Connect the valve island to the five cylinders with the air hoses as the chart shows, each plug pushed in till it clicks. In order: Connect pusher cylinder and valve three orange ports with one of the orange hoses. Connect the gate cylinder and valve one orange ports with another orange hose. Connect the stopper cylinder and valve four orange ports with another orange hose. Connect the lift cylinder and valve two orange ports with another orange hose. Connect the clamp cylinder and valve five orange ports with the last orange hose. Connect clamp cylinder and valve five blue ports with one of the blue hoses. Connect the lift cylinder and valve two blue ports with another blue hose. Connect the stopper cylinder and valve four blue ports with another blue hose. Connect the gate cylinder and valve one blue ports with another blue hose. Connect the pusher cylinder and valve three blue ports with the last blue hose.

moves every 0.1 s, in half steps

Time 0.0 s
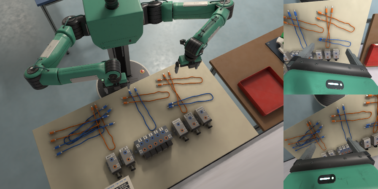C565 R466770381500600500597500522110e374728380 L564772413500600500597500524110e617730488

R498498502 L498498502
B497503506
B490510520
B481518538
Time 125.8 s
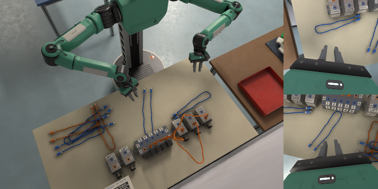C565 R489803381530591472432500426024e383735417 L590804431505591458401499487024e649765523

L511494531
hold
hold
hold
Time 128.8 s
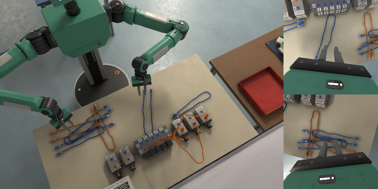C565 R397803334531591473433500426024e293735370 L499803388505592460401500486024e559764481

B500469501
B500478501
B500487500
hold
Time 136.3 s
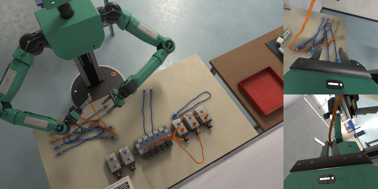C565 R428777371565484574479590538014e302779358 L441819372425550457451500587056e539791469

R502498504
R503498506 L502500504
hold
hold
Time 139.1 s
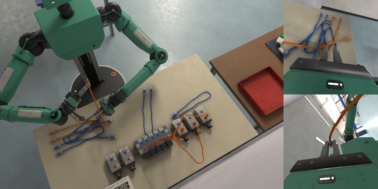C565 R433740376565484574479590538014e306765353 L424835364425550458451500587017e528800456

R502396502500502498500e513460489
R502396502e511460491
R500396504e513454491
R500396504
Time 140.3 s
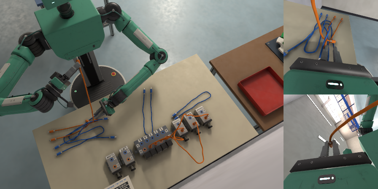C565 R433695376566483574480590538014e313743349 L424835364425550458451500587017e528800456

hold
hold
hold
hold
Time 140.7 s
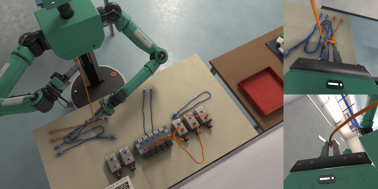C565 R433695376566483574480590538014e313743349 L424835364425550458451500587017e528800456

R500482504 L500498502498500500511
R500464504
R502438504 L500498502500500500500
R502418504e518456500
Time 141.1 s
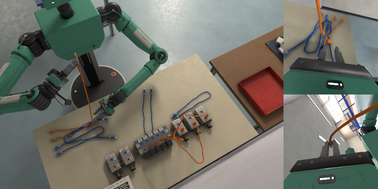C565 R433686376566484574480590538014e315739349 L424835364425550457451500587028e528800457

R502402504e524440502
R502394504
R500392504
R502400504 L504498504
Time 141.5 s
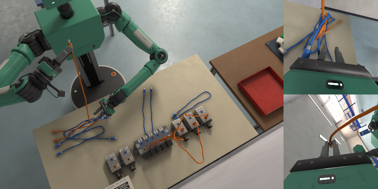C565 R433664376566484574480590538014e320727350 L424835364425550457451500587028e528800456

R512418505 L521490512502500498500
R524438506 L544478520505498492500
R533464509 L574460525507496485500
R539486510 L596448529512496479500
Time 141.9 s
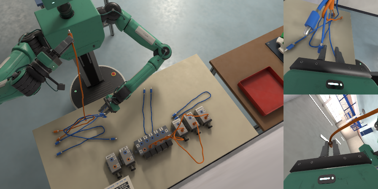C565 R439654376566484574480590538014e328718351 L436830368429557458449500586028e533794460

R537496509 L608440526517494473500e554414527
R535500507 L614436523519492468500e548404521
R533504507 L617434519521492466500e541406518
R531512507 L619438519521492466500
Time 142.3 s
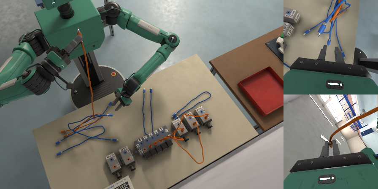C565 R446655377566484574480590538014e334717350 L460817373447577464444500583028e544775466

R531528507 L625442520521492468500
R533548507 L627446520521492470500
R533568507 L625456518519494474500
R532584505 L615468517516496479500
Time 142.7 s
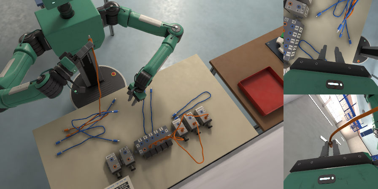C565 R454666378566483573480590538014e338722348 L486807377465590473440501580028e549762472

R521598494e499556486 L591480514511498487500
R502608482e481560488 L563488512507498493500
R471618465e461574490 L531496507
R440626450494496501500e446580495
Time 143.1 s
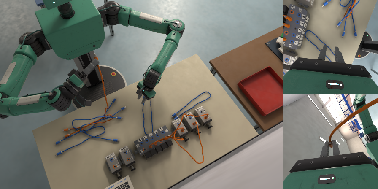C565 R453690373566483573480590538014e333736346 L498805379469592477439500579028e551758477

R416634436484488504500e440566502 L498498502500500498500
R400640428471480505500e445546507
R393642424459472508500 L498498502
R387642419449466511500
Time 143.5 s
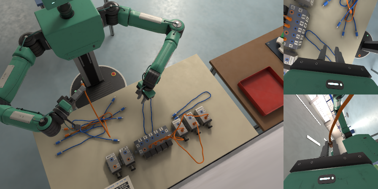C565 R432720357554504584473595513014e321747347 L498805379470593477439500579028e551759477

R383640415441460513500
R383632417438458514500
R400608428445462513500e514484497
R419584442453468512500
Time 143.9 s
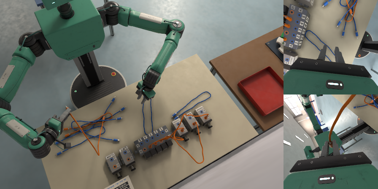C565 R410746340530542586468589468014e320747347 L498805378470593477439500579028e551758477

R432568450457472510500e508466501
R436564452459474508500e499430506
R436560450461474508500e499416510
R442550456465478507500e501436508
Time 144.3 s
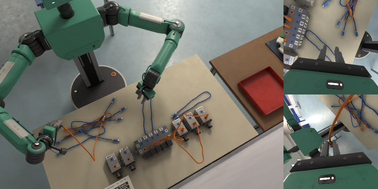C565 R397760329511565575472574439014e319735348 L498805379470593477439500579028e551758477

R457538466473484506500e504468504
R474522479482490504500e504490500
R489508493
hold
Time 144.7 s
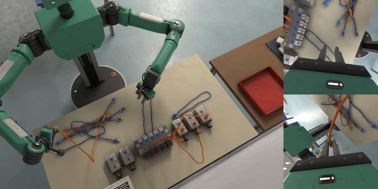C565 R392765325505573568474567430014e318731349 L498805378470593477439500579028e551758477

hold
hold
hold
hold
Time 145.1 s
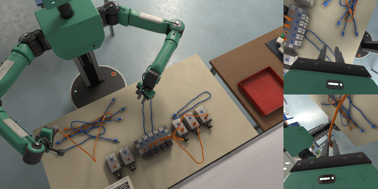C565 R392765325505573568474567430014e318731349 L498805378470593477439500579028e551758477

hold
hold
hold
hold
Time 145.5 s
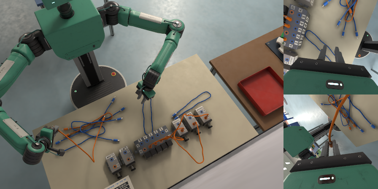C565 R392765325505573568474567430014e318731349 L498805378470593477439500579028e551758477

hold
hold
hold
hold
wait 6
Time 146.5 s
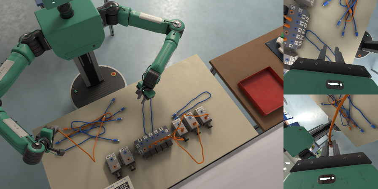C565 R392765325505573568474567430014e318731349 L498805378470593477439500579028e551758477

R503476506e512482501
R507452511e516460505
R513422515502502498500e521434512
R518402520506506497500e526416519
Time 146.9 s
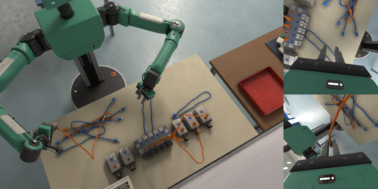C565 R394753327507572569474568431014e320723351 L498805378470593477439500579028e551758477

R524386524514514495500e528410525
R526380526525524492500e523418528
R526376526533530489500e518436524
R526378524537532489500
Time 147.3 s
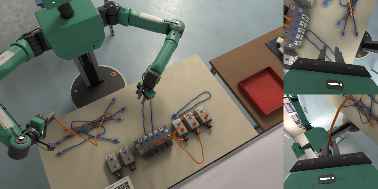C565 R400728332523557579468581451014e323705357 L498805379470593477439500579028e551758477

R528378525543534488500e490504499
R528380523547534488500
R526380523551534487500
R526378523551532487500
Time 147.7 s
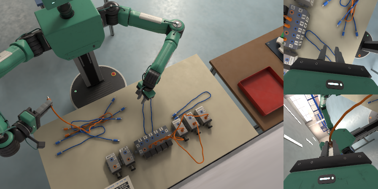C565 R406702337547526584467594489014e318705358 L498805378470593477439500579028e551758477

R526378523551528489500e475498510
R526376523549526489500e477492512
R526376523545524488500e481488512
R526376521539518490500e491484513
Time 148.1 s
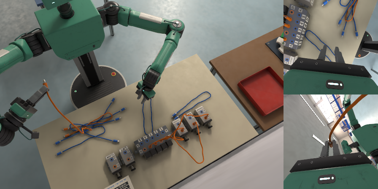C565 R412676341562494578476593527014e312703361 L498805379470593477439500579028e551758477

R524384520529512493500e507478511
R522396522516508496500e519472510
R516420520e524476506
R511444515e524480504
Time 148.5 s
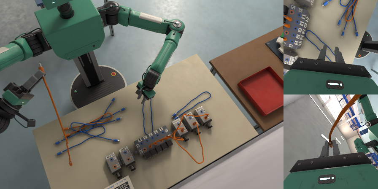C565 R416657345565484574479590538014e314698364 L498805379470592477439500579028e551758477

R503472506
R500490504
hold
hold
